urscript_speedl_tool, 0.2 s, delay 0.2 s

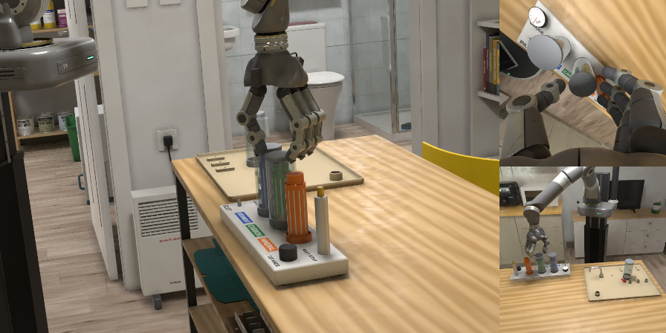R 30 348 1490, 2 100 0, 83 -2 -56, 63, tips 0 -44 176, 30 42 178, 0 43 179, -30 42 178. Base. Camera 534, -2 25 97, 100 7 0

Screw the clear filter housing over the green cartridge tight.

speedl(in_tool([-0.004, 0.000, 0.009, 0.00, 0.03, -1.96]), a=5)
rq_move(148)
set_thumb([0.000, 0.000, 0.000])
set_index([0.000, 0.000, 0.000])
set_middle([0.000, 0.000, 0.000])
set_ring([0.000, 0.000, 0.000])
set_base([0.000, 0.000, 0.00])
